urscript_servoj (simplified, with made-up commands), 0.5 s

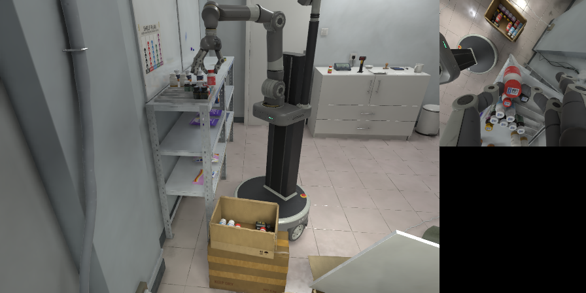R joints 1 -3 -9 91 -34 108 -29, 482 -76 1289, 5 0 -100, 96 -26 5, 29, tips 0 -27 176, 30 95 177, 0 25 178, -30 95 176. Torso joints 739. Base. Camera 1325 1140 1577, -53 -72 -46, -80 60 -3
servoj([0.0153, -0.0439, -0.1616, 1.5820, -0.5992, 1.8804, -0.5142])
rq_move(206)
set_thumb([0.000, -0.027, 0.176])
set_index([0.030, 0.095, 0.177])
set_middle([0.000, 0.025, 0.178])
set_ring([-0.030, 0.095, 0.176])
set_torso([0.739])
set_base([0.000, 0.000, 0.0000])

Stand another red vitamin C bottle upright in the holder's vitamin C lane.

servoj([0.1885, 0.0664, -0.3283, 1.4269, -0.5952, 1.9509, -0.9895])
rq_move(231)
set_thumb([0.000, -0.019, 0.173])
set_index([0.030, 0.094, 0.177])
set_middle([0.000, 0.012, 0.174])
set_base([0.000, 0.000, 0.0001])
